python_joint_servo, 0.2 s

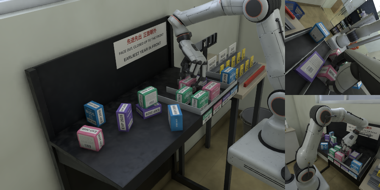R joints 2 19 92 -35 126 118, 506 31 60, 9 33 -94, -98 -13 -14, 42, tips 21 33 177, 34 97 178, 9 97 178, -14 57 92, -30 56 83. Torso joints 447. Base. Camera -262 942 651, 68 -55 -48, -66 -75 -8
arm.servo_j([0.033, 0.329, 1.602, -0.604, 2.207, 2.053])
arm.gripper.move(0.042)
arm.move_thumb(0.021, 0.033, 0.177)
arm.move_index(0.034, 0.097, 0.178)
arm.move_middle(0.009, 0.097, 0.178)
arm.move_ring(-0.014, 0.057, 0.092)
arm.move_little(-0.030, 0.056, 0.083)
torso.move(0.447)
base.move(0.000, 0.000, 0.000)

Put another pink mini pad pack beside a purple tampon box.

arm.gripper.move(0.048)
arm.move_thumb(0.021, 0.030, 0.177)
arm.move_index(0.034, 0.102, 0.178)
arm.move_middle(0.009, 0.102, 0.178)
arm.move_ring(-0.014, 0.057, 0.093)
arm.move_little(-0.030, 0.056, 0.084)
